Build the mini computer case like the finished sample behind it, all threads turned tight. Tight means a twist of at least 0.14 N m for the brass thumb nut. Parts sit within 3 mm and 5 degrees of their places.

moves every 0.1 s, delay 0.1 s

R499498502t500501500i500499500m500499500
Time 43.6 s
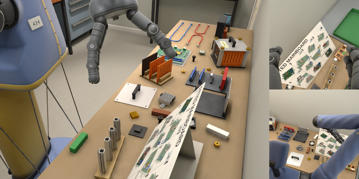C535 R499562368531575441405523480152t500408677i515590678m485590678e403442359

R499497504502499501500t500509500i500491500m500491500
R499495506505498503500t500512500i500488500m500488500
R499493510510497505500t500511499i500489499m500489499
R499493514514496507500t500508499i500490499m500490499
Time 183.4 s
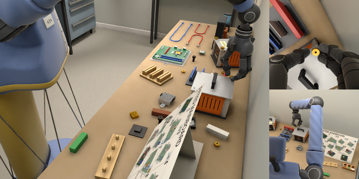C535 R610631469501600500557499418020t500478677i515521678m485520678e519491421

hold
R499498501
hold
Rt500505500i500495500m500496500
R499498501500499500500t500506500i500494500m500495500e504508499
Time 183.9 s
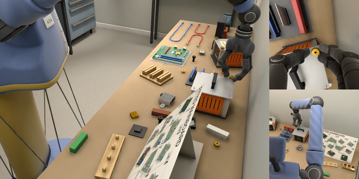C535 R610631469501600500575500434020t500478677i515521678m485520678e519490421

R498498501500498500500i500494500m500495500e505510496
Rt500503499i500498499m500498500e505511495
R499499500500502500500t500505498i500496498m500497499e505512495
R499499501499507500500t500506497m500497498e507517492
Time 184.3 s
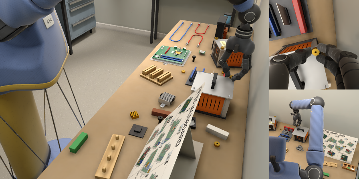C535 R609631469501600500576500435011t500483677i515516679m485516678e520492419

R499498501499514500500i500495499m500496499e508520489
R499498501500530500500t500506498i500495499
R499499501500545500500t500507498i500494498m500495499
R500498501500553500500t500508497i500494497
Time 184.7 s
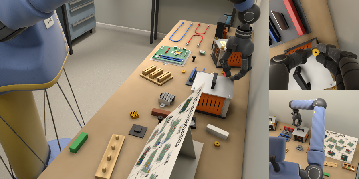C535 R610631469501600500559499419009t500484676i515516678m485515678e522498413

R500499501500554500500
R499499501500554500500t500507497i500495498m500498498
R499499501500554500500t500506498i500496499m500498499
R499498501500552500500
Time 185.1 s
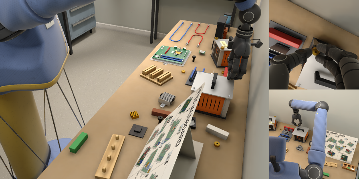C535 R610631470501600500484500401008t500484677i515515678m485514678e524507408

R499498500500547500500t500508497i500494498e506518497
R499499500500544500500e504511500
R499499500500545500500t500507497i500495498
R498499500500549500500i500496499
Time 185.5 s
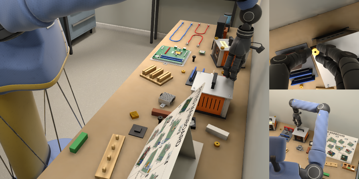C535 R611631469501600500424500435008t500484677i515515678m485514677e526513404

R498499500500550500500m500499500
R498499500500551501500e504516499
R498499500500552501500
R498499500500552500500i500497499
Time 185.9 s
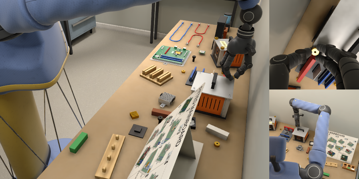C535 R611631469501600500400501503009t500483677i515514678m485514678e527519402

R498499500500552500500
R497499500500551500500
R497499501500550500500
R497499501500549500500t500506498e504513502
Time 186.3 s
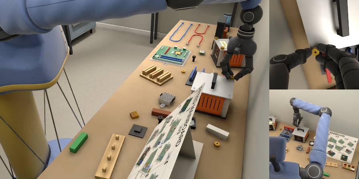C535 R611631468501600500430501571009t500484676i515515678m485515678e528526399

R497499501500549501500
R497499502500548501500
R497499502500548500500
R497499502500548500500m500497499e502509501
